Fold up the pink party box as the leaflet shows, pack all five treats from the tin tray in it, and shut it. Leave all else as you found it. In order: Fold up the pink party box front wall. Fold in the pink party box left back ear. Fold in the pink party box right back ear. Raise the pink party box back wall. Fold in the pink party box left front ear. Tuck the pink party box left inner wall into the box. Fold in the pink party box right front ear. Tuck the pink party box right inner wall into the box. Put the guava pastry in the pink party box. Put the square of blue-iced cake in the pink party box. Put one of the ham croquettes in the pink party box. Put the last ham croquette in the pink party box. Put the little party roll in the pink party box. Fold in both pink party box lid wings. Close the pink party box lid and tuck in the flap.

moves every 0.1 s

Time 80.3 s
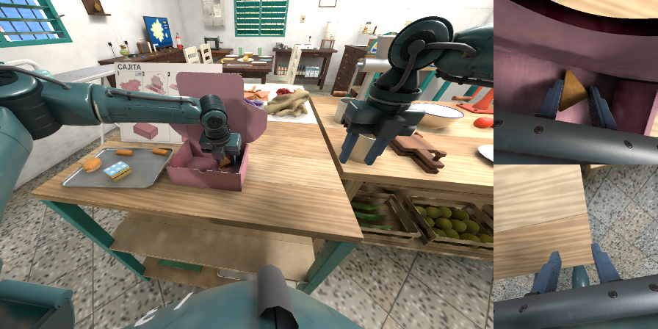C540 R564561326500600500599500489045e617512274 L484590360505594532599500487037e415523311

hold
hold
hold
L500498500
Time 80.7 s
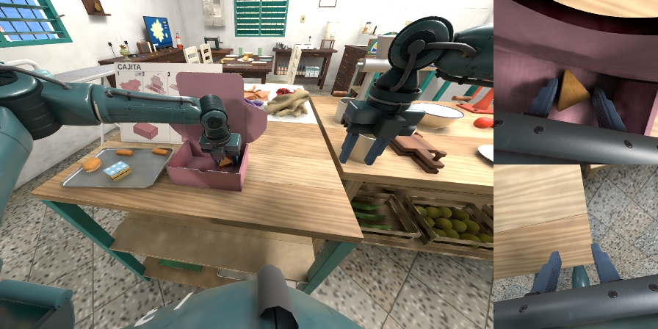C540 R564561327500600500599500489045e617512274 L484590360505595532599500487053e415523311

L500480500
L500456500500500500511
L491446499500501500500
L478450497499503500500e481481484
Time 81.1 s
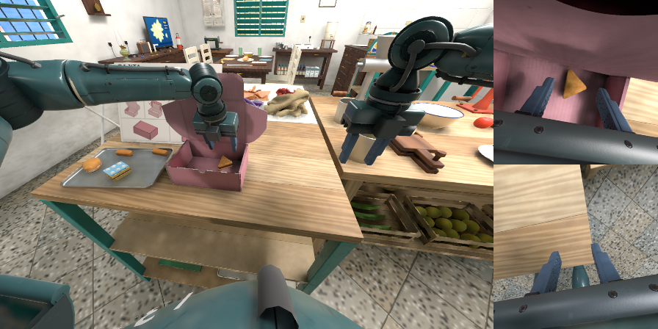C540 R564561327500600500599500489045e617512274 L481572360505594532599500485064e413517308

L461469495499505500500e468490478
L448487493500506500500
L441500492500507500500
L440504492500507500500
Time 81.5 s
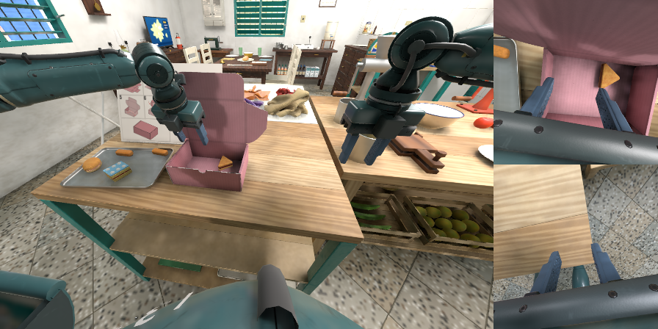C540 R564561326500600500599500489045e617512274 L459567357509594532597499476064e396518296

L440507492500508501500
L441508492500510501500e465518463
L440509492499510500500e469518462
L441510491499509500500e473520462
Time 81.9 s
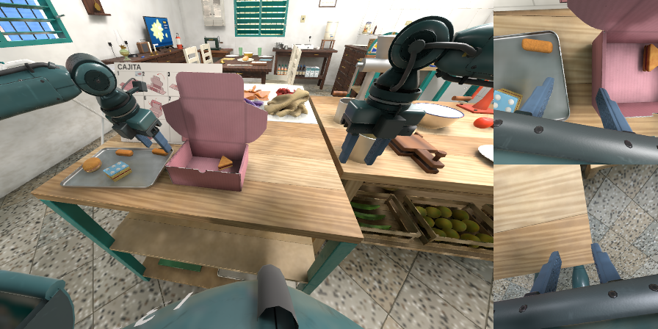C540 R564561327500600500599500489045e617512274 L433570353513594530593499462064e380526280

L441511491500508501500e479519465
L441511492500508501500
L441510492500508500500
L442510492500508500500
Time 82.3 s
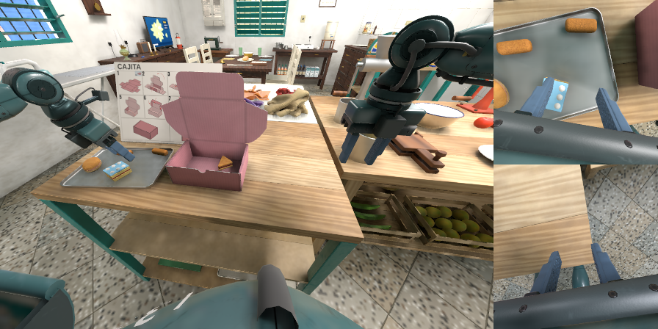C540 R564561327500600500599500489045e617511274 L407575349517594529587499452064e373535265

L461507494500506501500
L485502498
hold
hold
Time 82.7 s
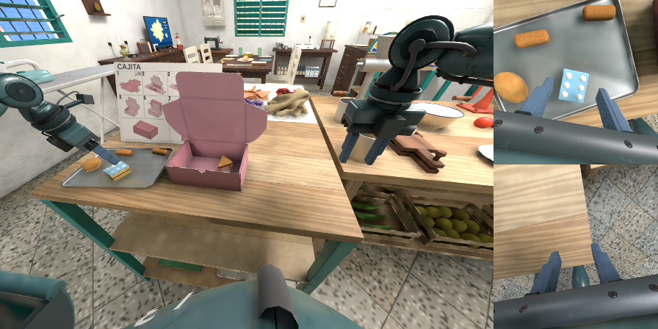C540 R564561327500600500599500489045e617511274 L400576348517594528586500448064e371537261

hold
hold
L501517500
L500533500500499500500
L499534500
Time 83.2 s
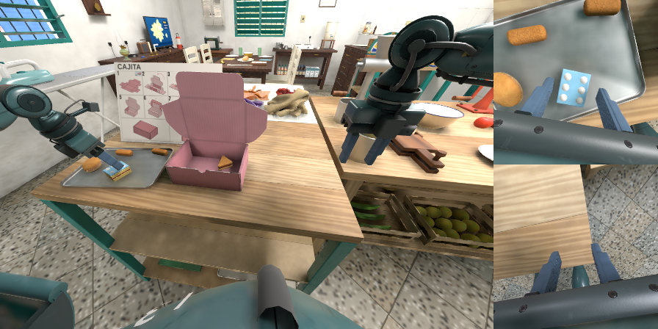C540 R564561326500600500599500489045e617511274 L400583348517595528586500449064e371538260

L500526500
L500514500
L500505500
hold
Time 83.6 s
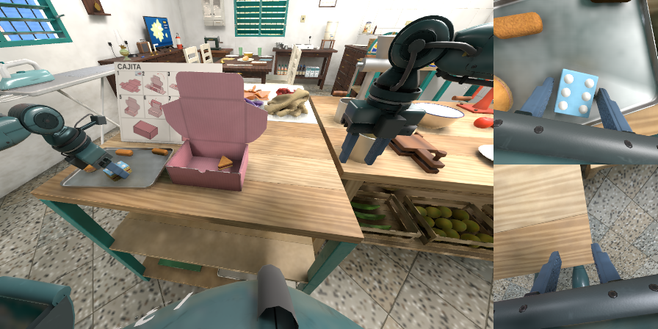C540 R564561327500600500599500489045e617511274 L400590348517594528586500449064e371539260

L500500500500500500497
L500500500500500500496
hold
L500499500500500500497
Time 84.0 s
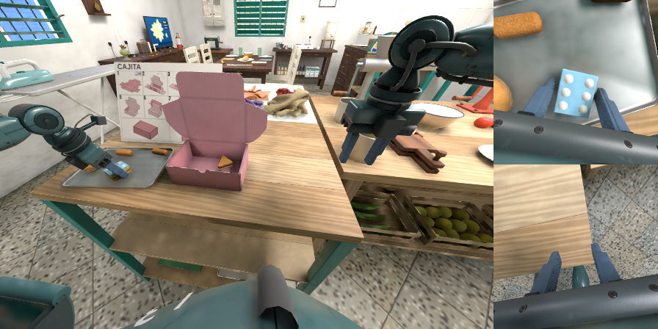C540 R564561327500600500599500489045e617511274 L400590348517594528586500449060e371539260

hold
L500500500500500500497
hold
L500500500500500500497
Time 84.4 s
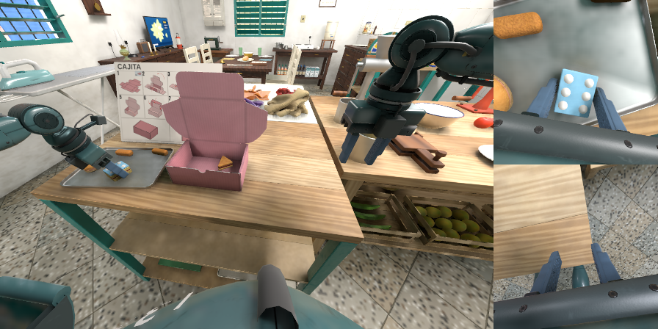C540 R564561327500600500599500489045e617511274 L400590348517594528586500449054e371539260

hold
L500500500500500500497
hold
L500500500500500500497
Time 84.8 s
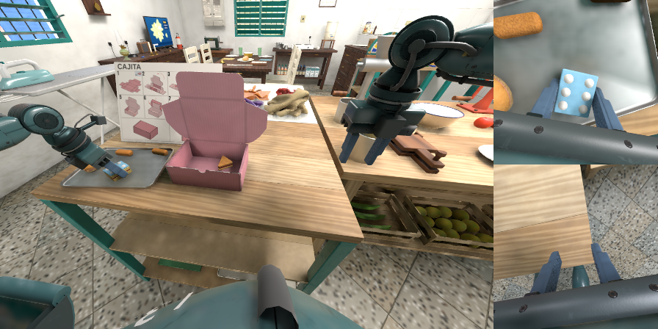C540 R564561327500600500599500489045e617511274 L400590348517594528586500449048e371539260

hold
hold
hold
L500500500500500500497
L500500500500500500496
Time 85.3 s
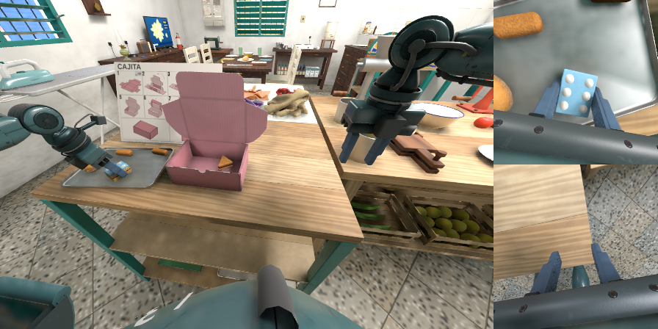C540 R564561327500600500599500489045e617511274 L400590348517594528586500449043e371539260

hold
hold
L500497500
L501491500
L503474501
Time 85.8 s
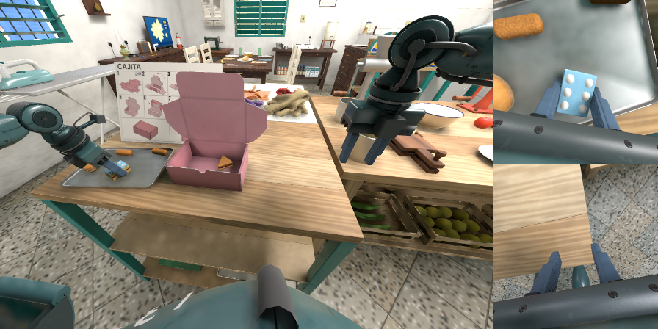C540 R564561326500600500599500489045e617511274 L400588348517594528586500449041e371539260

L509459502
L524462505500496500500
L539475509499492500500e508483521
L548484511499491500497
